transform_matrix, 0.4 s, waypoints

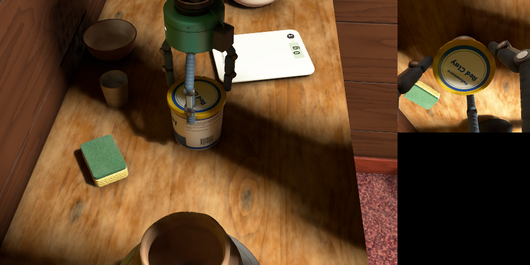R 415 522 1013, 0 1 -100, 34 -94 -1, 112. Camera -283 518 1656, 68 0 -73, -2 -100 -2
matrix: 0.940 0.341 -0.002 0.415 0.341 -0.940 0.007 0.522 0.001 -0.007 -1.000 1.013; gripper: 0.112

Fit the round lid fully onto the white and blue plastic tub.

matrix: 0.940 0.341 0.002 0.415 0.341 -0.940 0.002 0.521 0.002 -0.001 -1.000 1.016; gripper: 0.102
